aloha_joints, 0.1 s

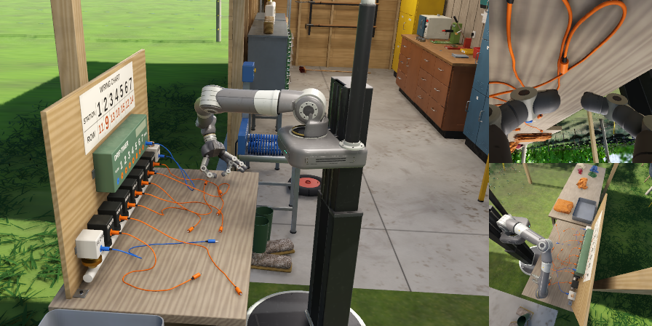R joints 20 89 -58 78 -75 -113 -63, 366 -352 75, -18 56 -81, -98 -17 10, 22, tips 0 -23 158, 30 125 157, 0 22 160, -30 125 157. Torso joints 942. Base. Camera 589 1739 1005, -15 -91 -38, -99 15 3
[0.354, 1.545, -1.008, 1.369, -1.315, -1.977, -1.105, 0.14, 0.000, -0.023, 0.158, 0.030, 0.125, 0.157, 0.000, 0.022, 0.160, -0.030, 0.125, 0.157, 0.942, 0.000, 0.000, 0.000]

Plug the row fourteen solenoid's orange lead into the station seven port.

[0.343, 1.564, -1.001, 1.375, -1.308, -1.953, -1.107, 0.14, 0.000, -0.023, 0.158, 0.030, 0.125, 0.157, 0.000, 0.022, 0.160, -0.030, 0.124, 0.157, 0.942, 0.000, 0.000, 0.000]
